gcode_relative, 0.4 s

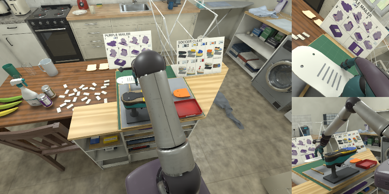R 742 -32 121, 1 -3 -100, 99 -14 2, 89, tips 14 -5 125, 24 98 126, 6 100 126, -10 43 56, -22 42 51. Base. Camera 18 129 772, 62 -20 -76, -31 -95 0

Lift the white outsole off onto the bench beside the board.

G91 G1 X7.9 Y0.3 Z-59.8 A0.0 B0.0 C0.0 S74.4
